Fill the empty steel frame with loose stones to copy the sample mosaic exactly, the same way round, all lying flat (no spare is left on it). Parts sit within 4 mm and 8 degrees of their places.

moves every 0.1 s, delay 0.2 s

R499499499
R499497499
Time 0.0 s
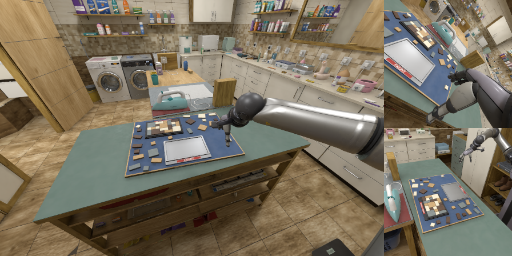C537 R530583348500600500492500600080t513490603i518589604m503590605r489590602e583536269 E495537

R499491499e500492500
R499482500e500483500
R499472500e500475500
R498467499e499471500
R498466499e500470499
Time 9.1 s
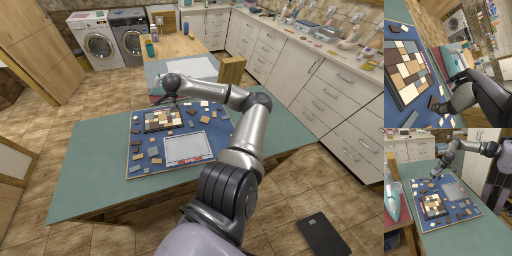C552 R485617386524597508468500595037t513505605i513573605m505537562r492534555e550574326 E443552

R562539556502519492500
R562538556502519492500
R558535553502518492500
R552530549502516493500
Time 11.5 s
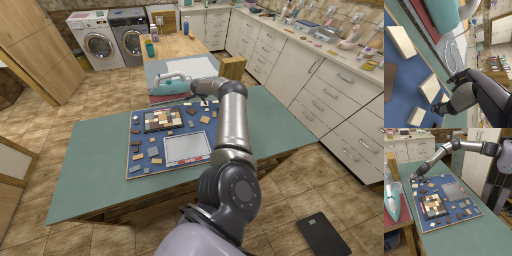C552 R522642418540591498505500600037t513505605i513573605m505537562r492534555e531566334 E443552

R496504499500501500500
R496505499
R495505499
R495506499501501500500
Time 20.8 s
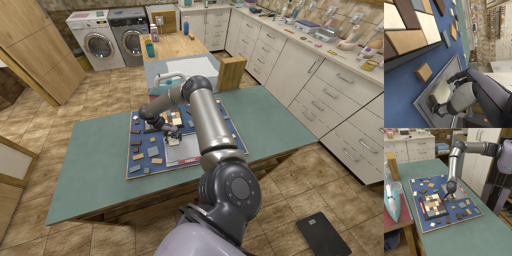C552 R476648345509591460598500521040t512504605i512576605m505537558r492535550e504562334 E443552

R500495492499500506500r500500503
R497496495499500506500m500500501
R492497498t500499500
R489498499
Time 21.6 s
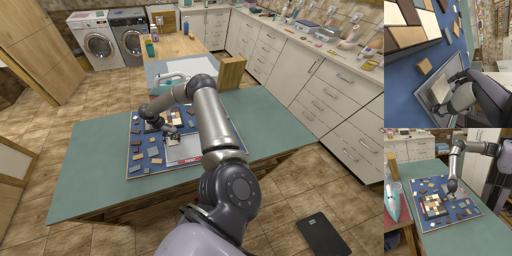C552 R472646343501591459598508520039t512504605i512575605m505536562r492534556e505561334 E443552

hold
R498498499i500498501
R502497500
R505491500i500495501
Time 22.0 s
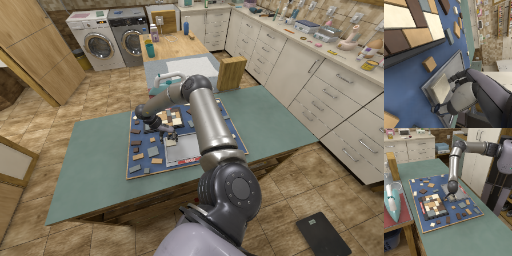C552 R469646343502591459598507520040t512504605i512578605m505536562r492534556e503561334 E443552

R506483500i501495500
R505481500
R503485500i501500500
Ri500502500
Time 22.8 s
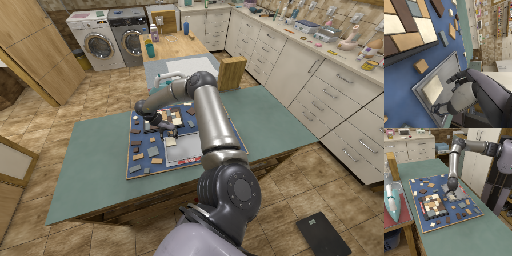C552 R471641344501591459598508520038t512504605i513574606m505536562r492534556e507558334 E443552

R473499484508498500500
R452498472515496501500i500501500
R435498463520495501500
R424498456524494502500
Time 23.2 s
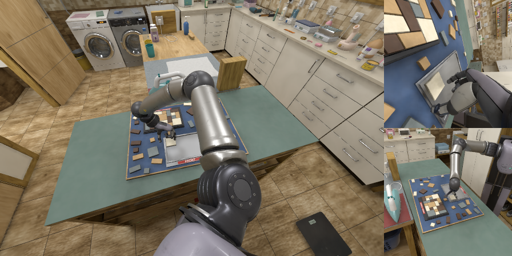C552 R465641340502594465597506522040t512503605i512575606m505536562r492534556e501557333 E443552

R421500454525494503500
R430504458522494503500
R444509466518495503500
R465509477
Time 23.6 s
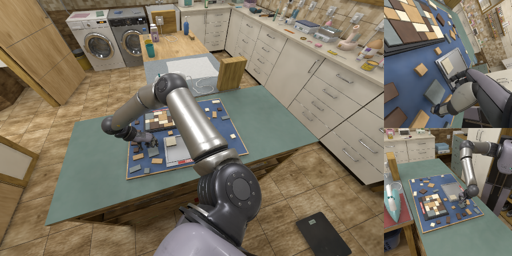C552 R440641328502600492595501530040t512503605i513575606m505536562r492534556e480556324 E443552

hold
hold
hold
hold
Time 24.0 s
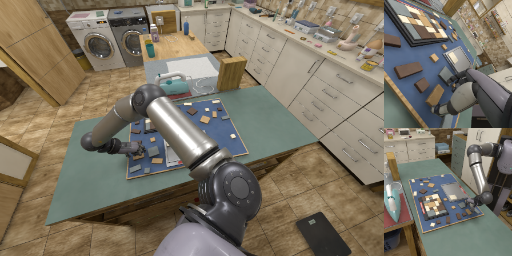C552 R433644324501600499595500532040t512503605i513575606m505536562r492534556e471558318 E443552

hold
R500506499
R500513499501501500500
R500516499
R500514499
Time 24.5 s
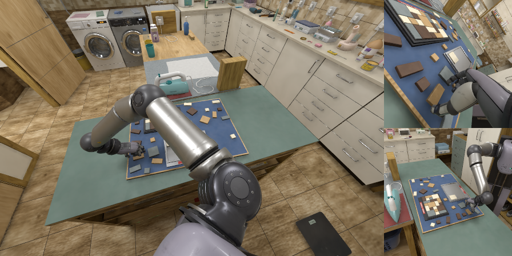C552 R433645324500600499595500532040t512503605i513575606m505536562r492534556e471559318 E443552

R500510499
hold
R501503499
hold
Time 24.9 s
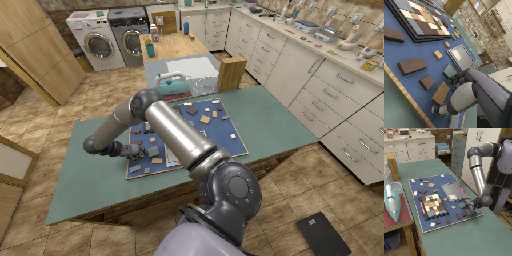C552 R433649324501600500595499531040t512503605i513575606m505536562r492534556e470562318 E443552

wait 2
Rt500503500i500497500
Rt500506500i500494500
Rt500504500i500496500m500500499r500500499
Rt500501500m500501500
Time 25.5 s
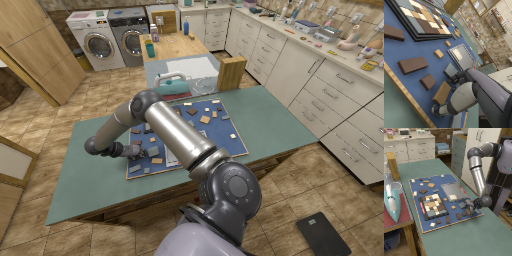C552 R433650324500600500595500531038t512504605i513574606m505536562r492534556e470562318 E443552

Rt500503500i500496500m500500501
Rm500500501
Ri500496500r500500501
Rt500501500i500498500
Rt501506500i501493500m500500498r500500499
Rt501511499i501489499m500500497r500500497
R500498499
R500495499t501513499i501488499m500500497r500500498
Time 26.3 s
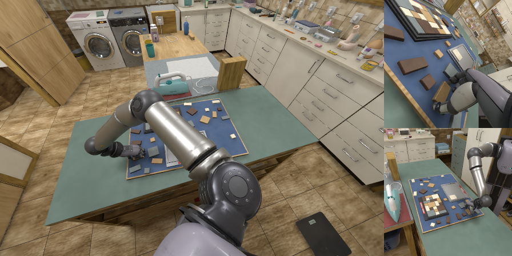C552 R433649324500600500595500531031t513509605i513568606m505537561r492534554e470562318 E443552

R502490500m500500497r500500498
R511483504r500500498
R523477510500501501500m500500497r500500498
R540478519500503500500
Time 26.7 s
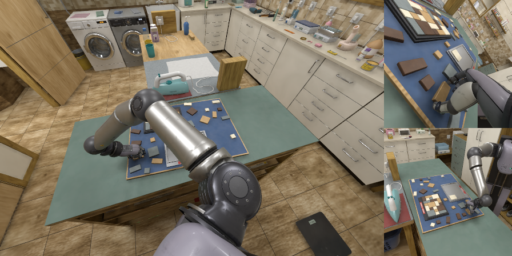C552 R435647325500600500595500531030t513509605i513568606m505537557r492534551e471560318 E443552

R555481526500504500500i500488498m500500497r500500498
R565488530500504500500
R570493532500504500500
R571497533500504500500m500501498r500501498
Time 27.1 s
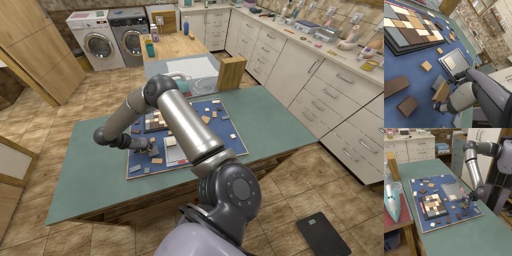C552 R450641333500600500596500528030t513509605i512568605m505537554r492534549e484553325 E443552

R571499533500504499500
R571500533500504499500e568500515
R569500531500504499500e569504511
R560502527500504500500t500512499r500501499
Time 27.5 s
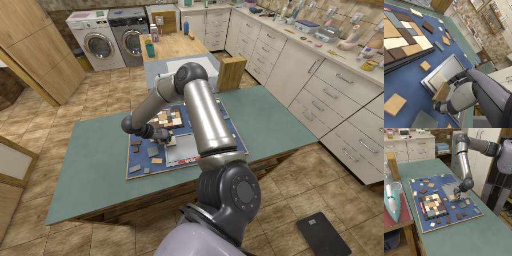C552 R472641344500600500597500524031t513509605i512568605m505538553r492535548e504550332 E443552

R548503520
R530503512
hold
hold
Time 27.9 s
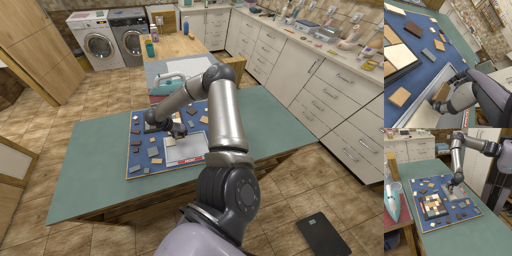C552 R486642350499600500598501521031t513509605i512568605m505538553r492536547e520552333 E443552

R501500500
hold
hold
R500505500
R500510500
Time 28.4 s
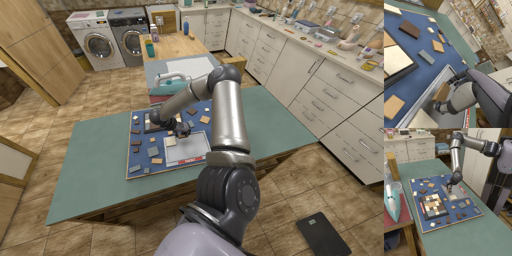C552 R488642350500600500598500521031t512509605i512568605m505538553r492536547e522553333 E443552

R500513500
R500513499
R500510499
R500507499
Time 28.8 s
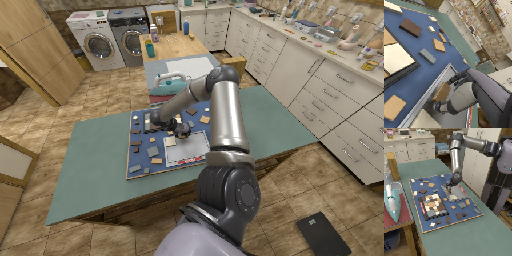C552 R488645351500600500598500521031t512509605i512568605m505538553r492536547e520554334 E443552

hold
hold
R500500499
hold
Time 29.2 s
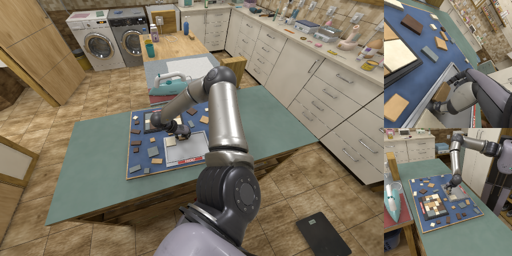C552 R488648351500600500598500521031t512509605i512568605m505538553r492536547e519555334 E443552

Rt499512499i502488499
hold
Rt499509499i501491499
Rt501503500i500497500
Rt501499500i499501500
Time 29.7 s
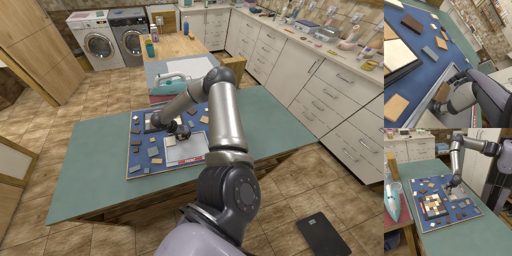C552 R488648351500600500598500521031t511509605i513568605m505538553r492536547e519555334 E443552

Rt501498500i499502500
Rt501497500i500503500
Rt501496500i500504500
Ri500505500m500499504r500499504
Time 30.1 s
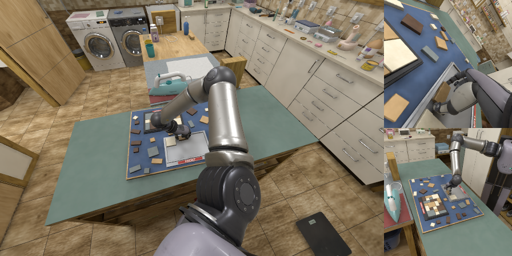C552 R488648351500600500598500521034t512507605i512570605m505538553r492536547e519555334 E443552

Ri500503500m500500505r500498505
R500499498m500500506r500498507
R501497495499500503500m500500505
R502495492498500507500m500500504r500500504
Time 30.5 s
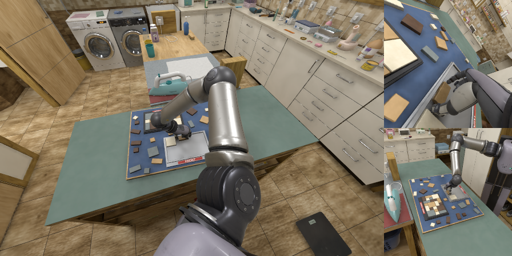C552 R488648351500600500598500521039t513504605i512574605m505537557r492534551e519555334 E443552

R502494492498500510500m500499503
R500494494498500511500
R496496497498500508500
R491497498m500500501
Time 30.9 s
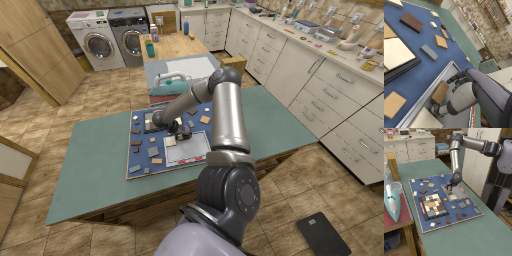C552 R488646349493600498598507521039t513503605i512574605m505537561r492534555e526555333 E443552

R487498499
R485499499
R486499499
R487500498
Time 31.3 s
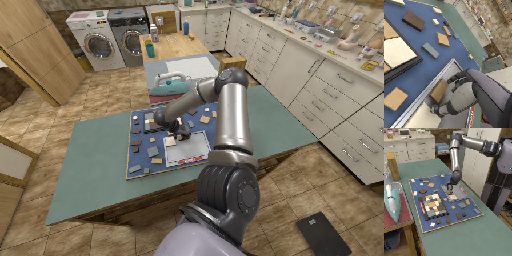C552 R485646348488599497597513521039t513503605i512575605m505536563r492534555e526555333 E443552

hold
R495499499
R500497500
R504495500
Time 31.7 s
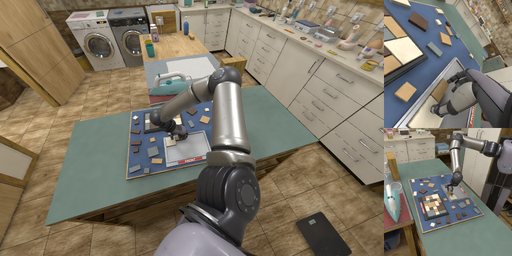C552 R482646348488599497597513521040t513503605i512577605m505536563r492534555e522554334 E443552

R506488500i501497500
R505481500
R504482500i500499500
hold
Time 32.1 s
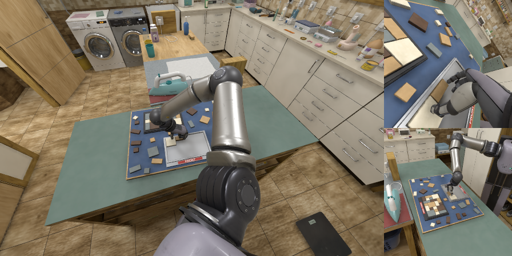C552 R483643349487599497597513521039t513503605i513574605m505536563r492534555e525554333 E443552

R501495499i500501500
hold
hold
R489499496501500499500t500503500i500495500
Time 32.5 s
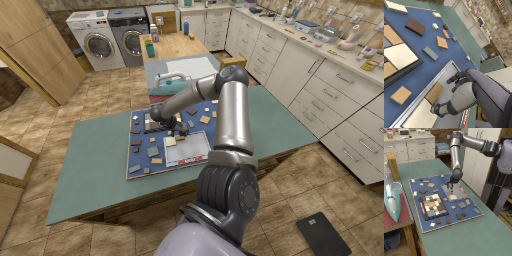C552 R484640349487599497597513521039t513504605i513575605m505536563r492534555e527553333 E443552

R476499493t500511500i500489500
R457500488501500497500i500493500
R442500484501500496500i500495500
R432501480501500496500t500502500i500497500
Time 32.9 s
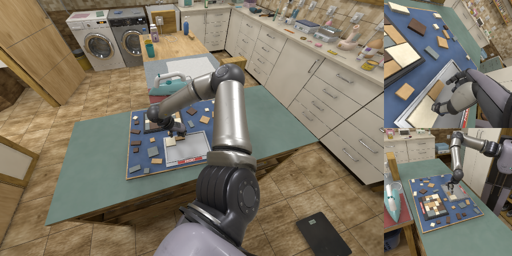C552 R476640347489599498597511521026t513513605i513566605m505536563r492534555e520552333 E443552

R427501478501500496500t500502500
R426501477501500496500i500496500m500500499
R426501476501500496500t500501500i500499500m499500500
R427501476501500496500m499500500
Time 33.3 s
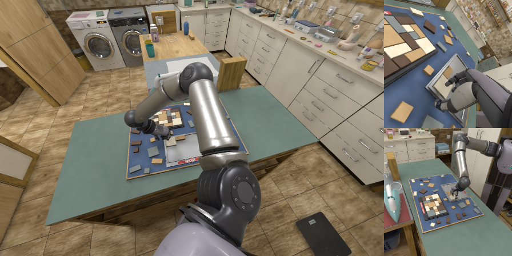C552 R455640342495600499598505520022t513515605i513563605m505536562r492534555e496552330 E443552

R428502477500500496500m500500501
R438506479500500497500
R450509483500500498500
R469509488
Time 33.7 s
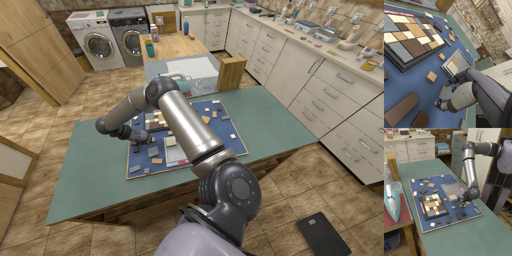C552 R436641336499600500598501520022t513515605i513563605m505536563r492534555e475558321 E443552

R484505493
Rm500500499
hold
hold
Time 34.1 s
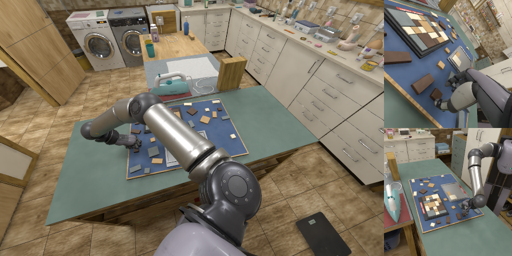C552 R428644334500600500598500520022t513515605i513563605m505536563r492534555e468564317 E443552

hold
hold
hold
R501498500
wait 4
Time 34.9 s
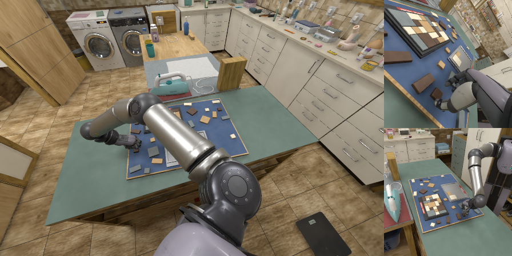C552 R428643334500600500598500520022t513515605i513563605m505536562r492534555e469563317 E443552

R500506498
R501513498500501499500
R501516498
R500514499
R500510499
R500506499
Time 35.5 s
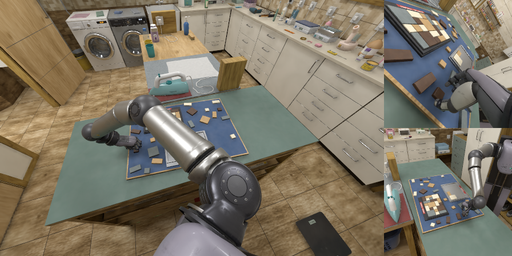C552 R428647334501600500598500519022t513515605i513563605m505536562r492534555e467566316 E443552

hold
hold
hold
hold
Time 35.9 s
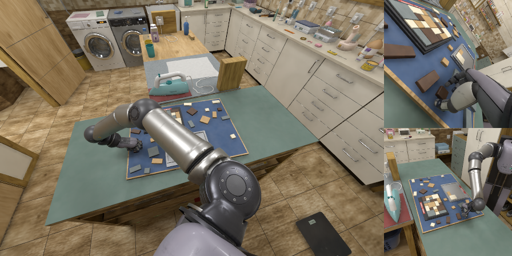C552 R428649334501600500598499519022t513515605i513563605m505536562r492534555e467568316 E443552

Rt500509500i500492500
Rt500503500i500498500
Rt500508499i500493499m500500499r500500499
Rt500505500i500495500m500500501r500499500
Rm500500501r500499500
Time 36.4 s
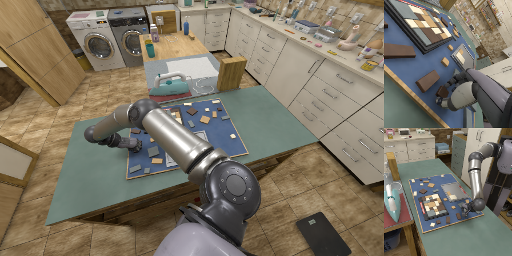C552 R428649334501600500598499519015t513520605i513559605m505536562r492534555e467568316 E443552

Rt499500500i499500500
Rt500504499i500496499m500500499r500501499
Rt501509497i501492497m500500497r500500498
Rt501511497i502490497r500500497
Rm500500497
R500497498t501511497i501489497m500500497r500500498
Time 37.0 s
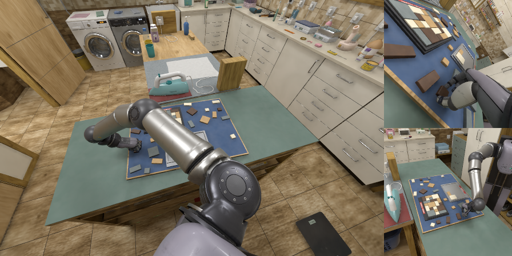C552 R428649334501600500598499519010t513523604i513556605m505536561r492534554e467568316 E443552

R500493498r500500498
R507486500501505500500m500500497r500500498
R520479503501513500500
R539477508500526500500m500500497r500500498
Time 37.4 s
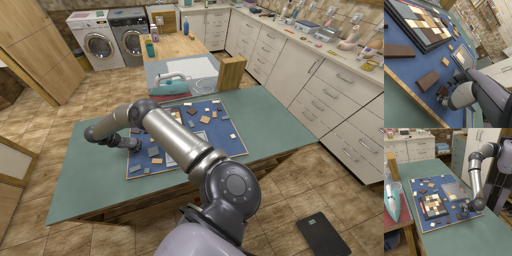C552 R428648334501600500598499519010t513523604i512556605m505536558r492533551e467567316 E443552

R559479513500539500500
R574485516500549500500
R582491517500555500500m500501498r500501498
R586495517500558500500
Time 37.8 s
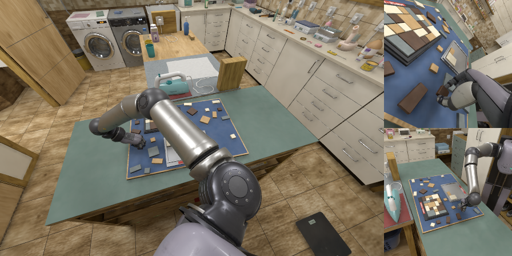C552 R443642337500600500599500485010t513523604i512556605m505536554r492533549e480560325 E443552

R586498517500559500500
R587499517499559500500
R586499517499558500500r500501499
R579501514499553500500
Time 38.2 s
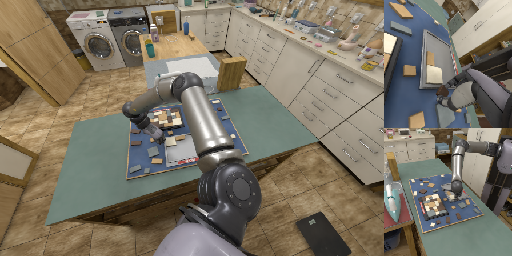C552 R469641343500600501572501430010t513523604i512556605m505537553r492534548e508558334 E443552

R566503511499545499500
R547505506499532499500
R527504503499519499500
hold
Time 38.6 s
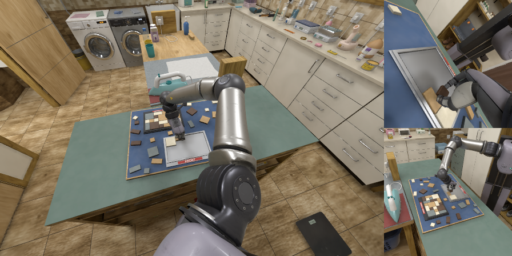C552 R489641347499600500532501405010t513523604i512556605m505537553r492535547e534563333 E443552

hold
R500499499
hold
hold
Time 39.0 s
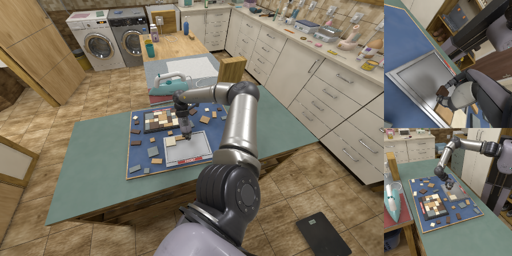C552 R494642348500600500521500402010t513523604i512556605m505537553r492535547e539565332 E443552

R500505500
R499511500
R499514501
R499513500
R500510500
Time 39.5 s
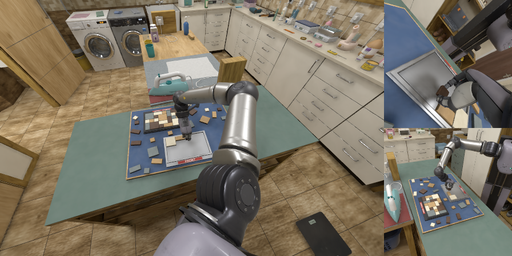C552 R494644348500600500521500402010t513523604i512556605m505537553r492535547e537565332 E443552

R500506499
R500503499
Rt500511497r500501500
hold
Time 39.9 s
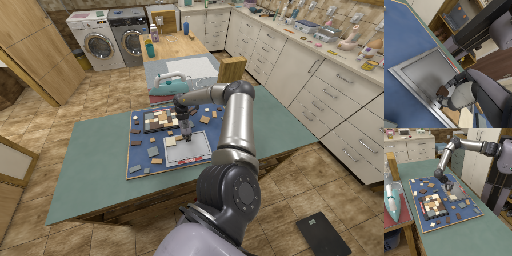C552 R494647348500600500521500402010t513523604i512556605m505537553r492535547e535565333 E443552

hold
hold
hold
R499500499
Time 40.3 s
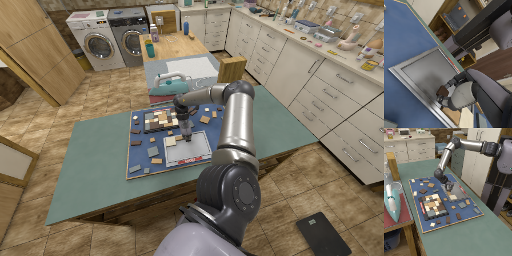C552 R494647348500600500521500402010t512524604i512556605m505537553r492536547e535565333 E443552

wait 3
Rt500505499i501494499
Rt499500500i500499500
Rt500498500i500501500
Rt500497500i500503500
Rt500497500i500504500
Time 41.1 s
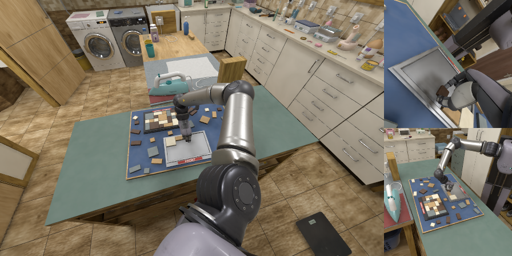C552 R494647348500600500521500402012t512522604i512557605m505537553r492536547e535565333 E443552

hold
Rt500497500m500499503r500499503
Rm500500505r500498505
R502498499502500500500m500500506r500498506
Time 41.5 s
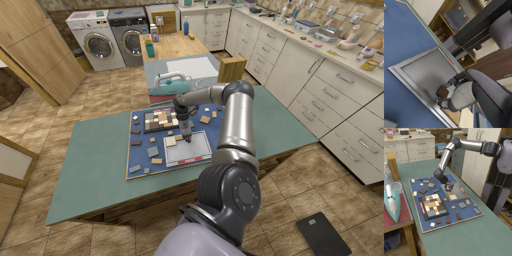C552 R494648348500600500521500402017t512519604i512561605m505537553r492536547e535565333 E443552

R504497498505500501500m500500505r500499505
R505496498508500502500i500501500m500500505r500500504
R504495498510500502500m500499503
R501496501509500502500m500500502
